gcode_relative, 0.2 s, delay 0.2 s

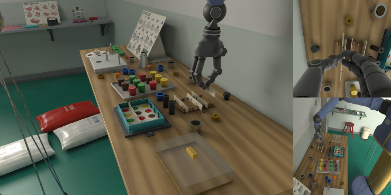R 759 -385 91, -6 2 -100, -95 29 7, 0, tips 0 -10 176, 15 10 178, -15 10 178. Camera 92 -931 460, 52 73 -45, 80 -59 -4

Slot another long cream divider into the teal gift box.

G91 G1 X-43.0 Y11.5 Z0.9 A0.3 B0.1 C0.0 S0.0
